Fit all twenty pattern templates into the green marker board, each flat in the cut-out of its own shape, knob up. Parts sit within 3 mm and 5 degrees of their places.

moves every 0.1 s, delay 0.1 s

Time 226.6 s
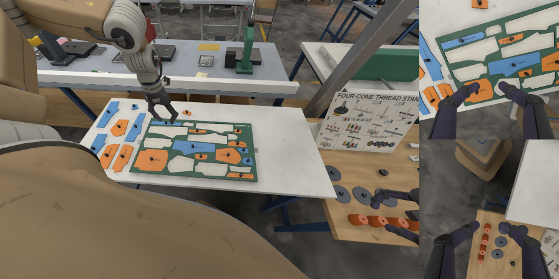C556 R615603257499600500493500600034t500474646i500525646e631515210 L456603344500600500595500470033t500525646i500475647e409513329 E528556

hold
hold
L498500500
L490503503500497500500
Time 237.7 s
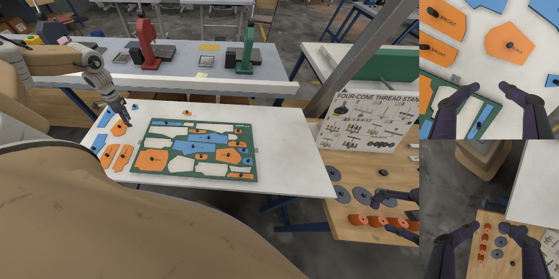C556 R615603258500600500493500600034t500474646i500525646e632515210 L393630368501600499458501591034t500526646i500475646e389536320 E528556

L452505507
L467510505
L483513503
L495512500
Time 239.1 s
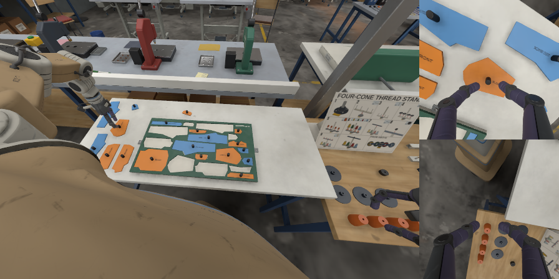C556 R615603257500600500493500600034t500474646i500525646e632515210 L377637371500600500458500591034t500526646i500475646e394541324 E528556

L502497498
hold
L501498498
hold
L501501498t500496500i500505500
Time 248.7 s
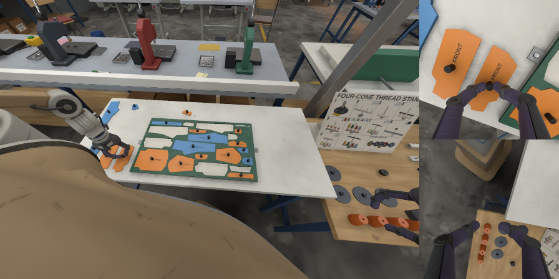C556 R615603258500600500493500600034t500474646i500525646e632515211 L398643326501600500591499541007t500513646i500489646e371538294 E528556

Lt500489496i500515494
hold
L500499499t500490496
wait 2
L499490499
L500479499500500501500
L505469498500502501500
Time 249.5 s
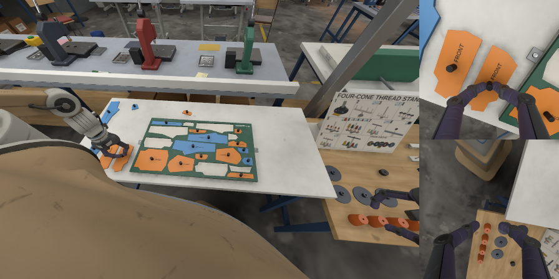C556 R615603258500600500493500600034t500474646i500525646e632515210 L397640326500600500591500541007t500513646i500489646e370537292 E528556

L513466497500505500500
L534475494500515500500
L555489491500524500500
L567496490499529500500
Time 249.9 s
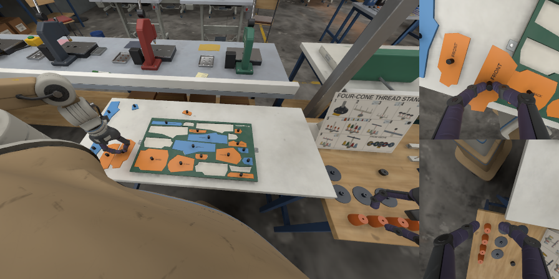C556 R615603258500600500493500600034t500474646i500525646e632515211 L411630324500600501598500522007t500513646i500489646e372536297 E528556

L568498490499529500500
L569499489500529500500
L569499488500529499500
L569498487499530499500e572502557
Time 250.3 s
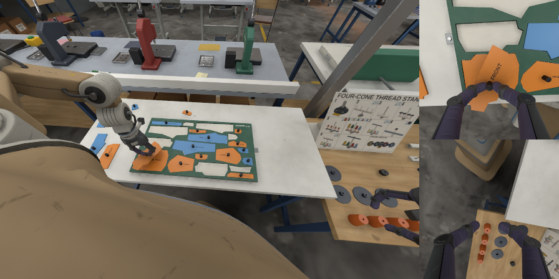C556 R615603258500600500493500600034t500474646i500525646e631515210 L439630319500600501598501479007t500513646i500489646e392539322 E528556

L568498488499529499500e580498547
L569498489500530500500e587495538
L569498489500530499500e585495524
L568498488500530499500e583492512
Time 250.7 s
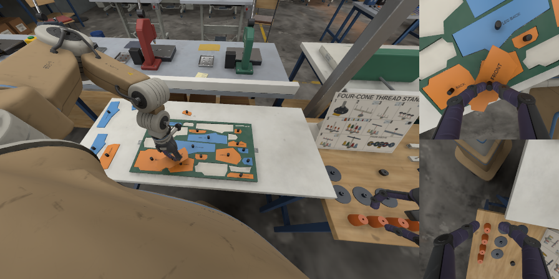C556 R615603257500600500493500600034t500474646i500525646e631515210 L468630315500600500580500440007t500513646i500489646e427537338 E528556

L567498488500529499500e578490502
L566499489500528499500
L562501490499527499500
L544510493500520499500
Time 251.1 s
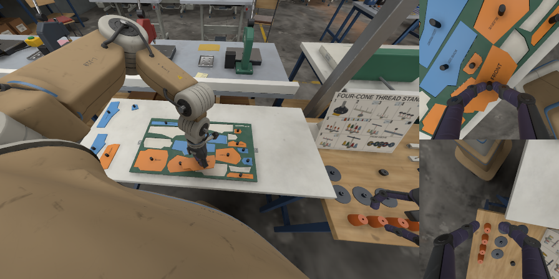C556 R615604257499600500493500600034t500474646i500525646e631515210 L495631310499600499549500413007t500513646i500489646e457535336 E528556

L522518496500511499500
L507520498
L501516500
L499508500
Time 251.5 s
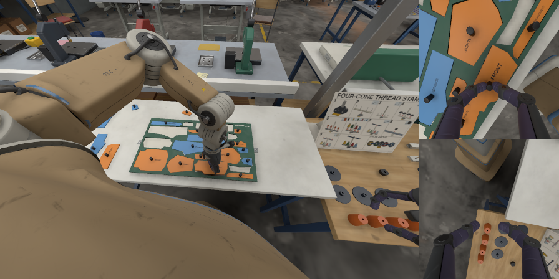C556 R614604257499600500493500600034t500474646i500525646e631515210 L502638309500600499541499409007t500513646i500489646e463541334 E528556

hold
hold
hold
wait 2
L498499500
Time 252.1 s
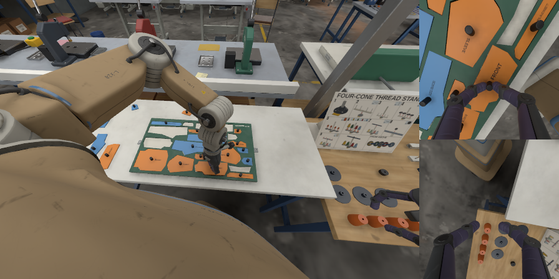C556 R615604257499600500493500600034t500474646i500525646e631515210 L502639309500600499541499409007t500513646i500489646e463542334 E528556

L497499500
hold
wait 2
L499499499501501500500
L499500499502501500500
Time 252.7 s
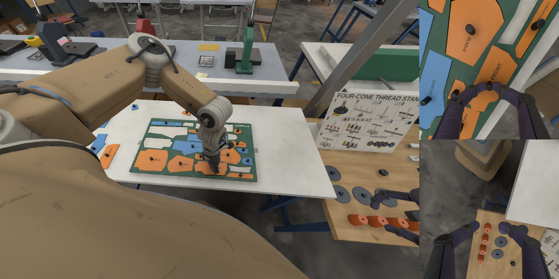C556 R615604257499600500493500600034t500474646i500525646e631515210 L501639309500600499541499409007t500513646i500489646e463542334 E528556

L499501499502501500500
L499502499
L499503499
L498503499
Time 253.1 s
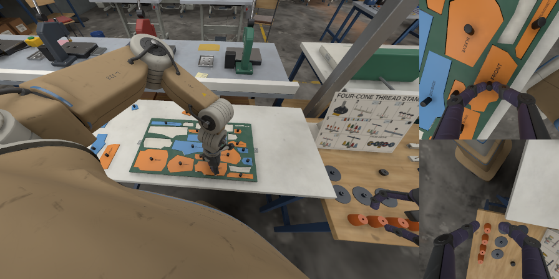C556 R615604257499600500493500600034t500474646i500525646e631515210 L501640309500600501540501408007t500513646i500489646e464543334 E528556

L498503499
L499502500
hold
hold
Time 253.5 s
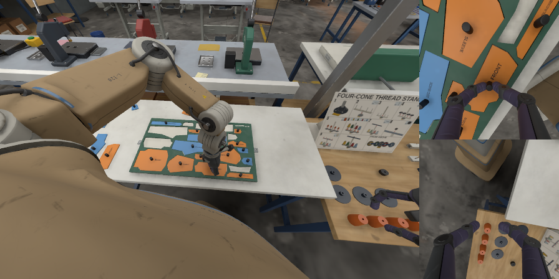C556 R615604258499600500493500600034t500474646i500525646e631515210 L501642309500600501540501408007t500513645i500489646e464543334 E528556

Lt500493497i500512495
L498499500t500498499i500504499
L498497500t500501500i500499500
L499494500t500503500i500497500
L499487499t500504500i500495500
L497479500500499500500t500513500i500486500
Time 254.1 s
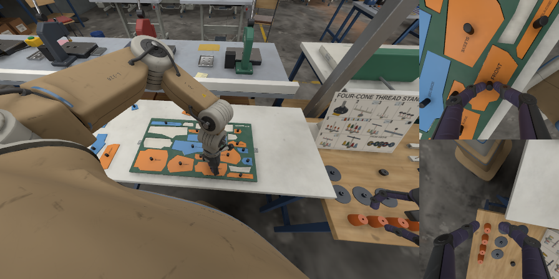C556 R615604257499600500493500600034t500474646i500525646e631515210 L501638309500600502540501408016t500517646i500485647e464542334 E528556

L486475503500494500500t500510500i500488500
L472475507500487500500t500506500i500492500
L454484512500478500500
L439494516500472501500
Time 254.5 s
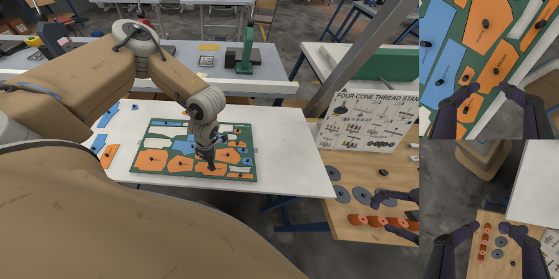C556 R614604258499600500493500600034t500474646i500525646e631515210 L491630312500600502556501417034t500526646i500475647e452536338 E528556

L431499517500468500500e429496505
L429499515500467500500
L430499513499467500500
L430499512499467501500
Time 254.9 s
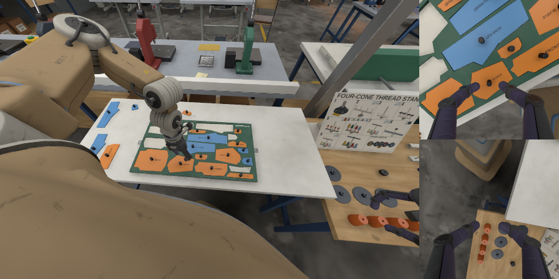C556 R615604257499600500493500600034t500474646i500525646e631516210 L462630319500600501587500451034t500526646i500475647e419535337 E528556

L430500510500467501500
L429499509500467501500
L429499507500467501500
L429499506500467501500
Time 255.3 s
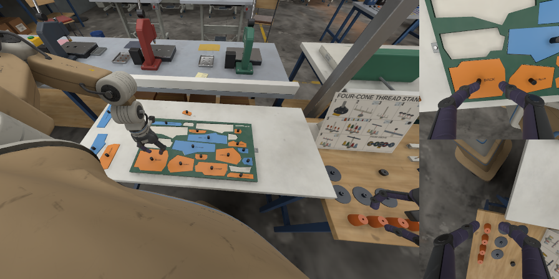C556 R615604257499600500493500600034t500474646i500525646e631516210 L433630324499600500600501498034t500526646i500475647e387536318 E528556

L431500503500468500500
L430500501500467500500
L429499500501467501500
L430498499501467501500
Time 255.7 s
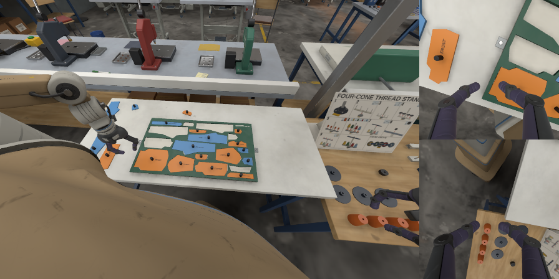C556 R615603258499600500493500600034t500474646i500525646e632516211 L404631325500600500590500544034t500526646i500475647e370538292 E528556

L430498497500467501500e489493465
L428499496500467501500e493489473
L428499495500467502500e496493481
L430498494501467502500
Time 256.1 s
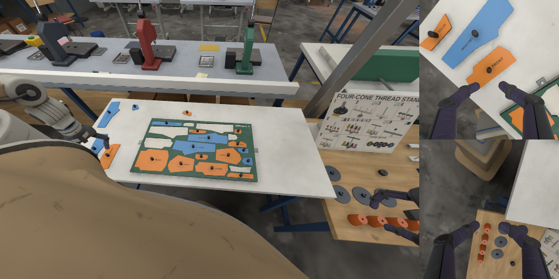C556 R615604258499600500493500600034t500474646i500525646e632516211 L373631324501600499558501581034t500526646i500475647e366535279 E528556

L432498492501468501500
L435499491501470501500
L447505492500475501500
L462511494500482501500
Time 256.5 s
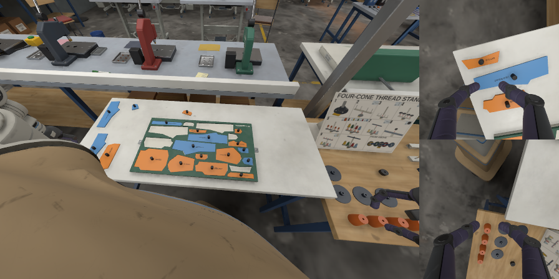C556 R615603258500600500493500600034t500474646i500525646e632515211 L347631321501600500520500598034t500526646i500475647e367535279 E528556

L480513497500491502500
L494512499e501509506
L500508500
hold
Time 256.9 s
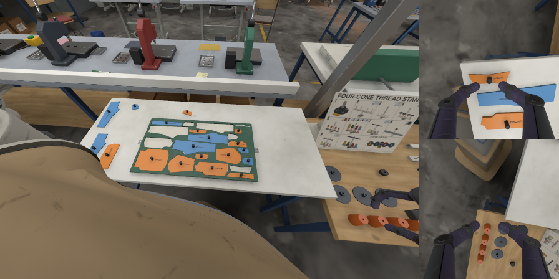C556 R615603258500600500493500600034t500474646i500525646e632515211 L342637320500600499512501599034t500526646i500475647e367538282 E528556

hold
hold
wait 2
L502498498
L503498498
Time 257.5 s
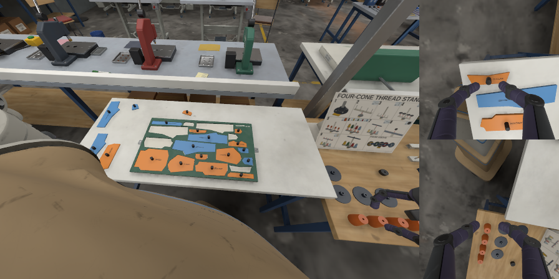C556 R615603258500600500493500600034t500474646i500525646e632515211 L342637320499600499512501599034t500526646i500475647e367538282 E528556

hold
hold
hold
L500505499501500499500t500495500i500505500
L501511499
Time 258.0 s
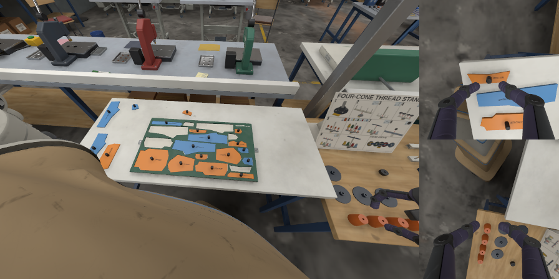C556 R615603258500600500493500600034t500474646i500525646e632515211 L343637320500600499512501599034t500526646i500475647e367538282 E528556

L501513498t500495500i500505500
L500511499t500495500i500505500
L500507499t500495500i500505500
L500503499t500495500i500505500
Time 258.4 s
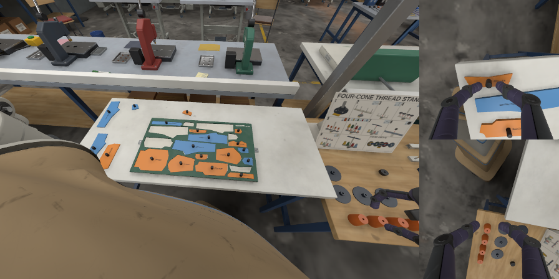C556 R615603258500600500493500600034t500474646i500525646e632515211 L343643320500600500512500599021t500519646i500481647e368540284 E528556

Lt500495500i500505500
Lt500495500i500505500
Lt500495500i500505500
Lt500499500i500501500
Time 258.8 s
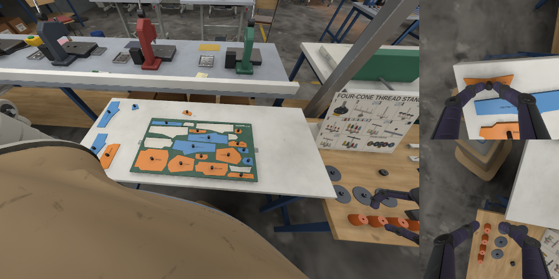C556 R615603258500600500493500600034t500474646i500525646e632515211 L343643320500600500512500599010t500513646i500486647e368540284 E528556

Lt500496498i500507497
Lt500492496i500513494
Lt500489495i500517493
Li500516493
L501497499
L501489498
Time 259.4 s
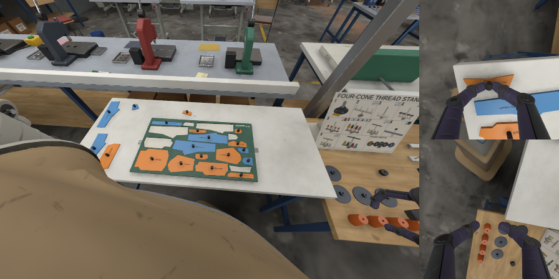C556 R615603258500600500493500600034t500474646i500525646e632515211 L343643320500600500512500599008t500512646i500488646e368540284 E528556

L502480498
L506470498
L513466500500503500500
L534475503500508500500e497493484
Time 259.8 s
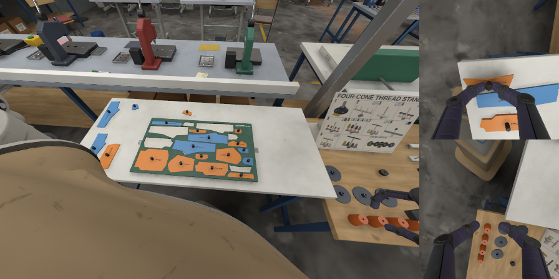C556 R615603258500600500493500600034t500474646i500525646e632515211 L344635320500600500512500599008t500512646i500488646e367536278 E528556

L556488507500513500500e497501489
L567496508500516500500e499503498
L570498506499516499500e501501508
L571498505499516499500e502502517
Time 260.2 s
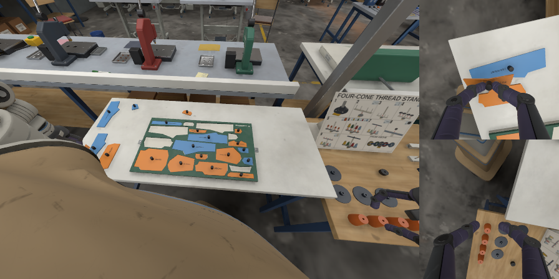C556 R615603258500600500493500600034t500474646i500525646e632515211 L366630323499600501531500595008t500512646i500488646e366536276 E528556

L571499504500517499500e504503524
L570499503500517499500e507503531
L571498502500516499500e511502541
L569498501499516499500
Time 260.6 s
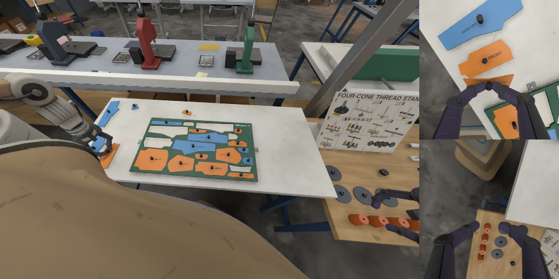C556 R615603258500600500493500600034t500474646i500525646e632515211 L396630325499600501552500585008t500512646i500488646e369537289 E528556

L570499499499516499500
L571499498500517499500
L569499497500516499500
L569498497500516499500
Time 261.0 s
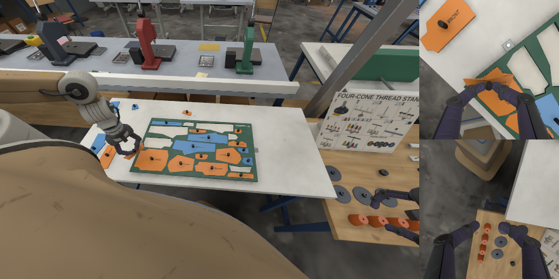C556 R615603258500600500493500600034t500474646i500525646e631515210 L425630325499600501571500570008t500512646i500488646e383537313 E528556

L569498495499516499500e562500556
L568498494499516499500
L568498493500517500500
L568499492500516500500e579496530
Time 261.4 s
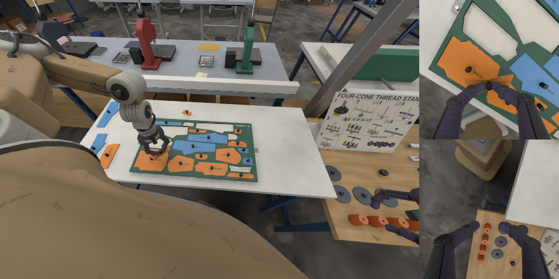C556 R615603258500600500493500600034t500474646i500525646e631515210 L453630323499600500585501552008t500512646i500488646e411538334 E528556

L568499491500516499500e578491520
L568498491500517499500
L568498489500517499500
L568498487500516499500
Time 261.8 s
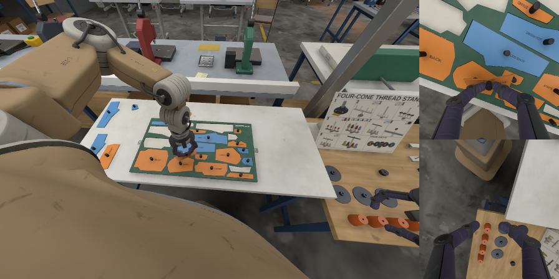C556 R615604257500600500493500600034t500474646i500525646e631515210 L482630319499600500595501530008t500512646i500488646e443536339 E528556

L568499487500516499500
L565499486500516499500
L566499485500517499500
L565498485501516499500
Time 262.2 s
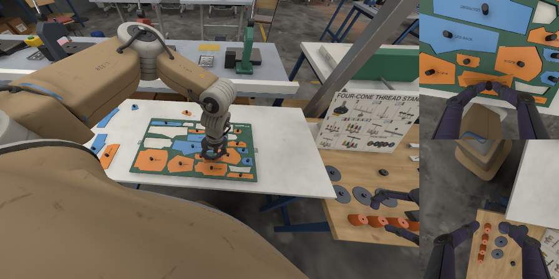C556 R615604257500600500493500600034t500474646i500525646e631515210 L510630314499600500600501507008t500512646i500488646e471537331 E528556

L559500486501515499500
L542509489501511499500
L524518494501506498500
L508520499
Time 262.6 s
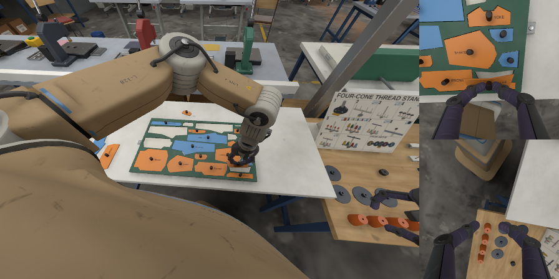C556 R614604258499600500493500600034t500474646i500525646e630515211 L532633308499600500599501488008t500512646i500488646e487540320 E528556

L500516500500501499500
L498508500
hold
L498499500
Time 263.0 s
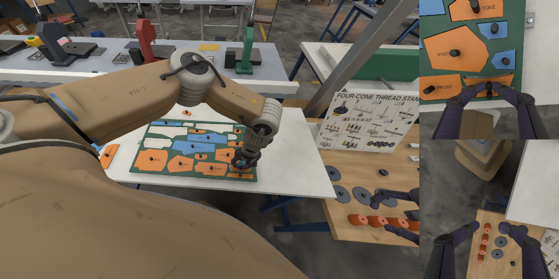C556 R614604258499600500493500600034t500474646i500525646e631515210 L534639308499600500599501487008t500512646i500488646e488543318 E528556

hold
L498499500
hold
L497500500500500499500
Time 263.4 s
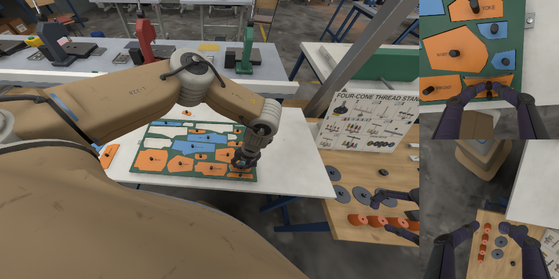C556 R614604258499600500493500600034t500474646i500525646e631515210 L533639308500600500599500487008t500512646i500488646e488543318 E528556

L496501500500501498500
L496501500
L497502500
L498503499
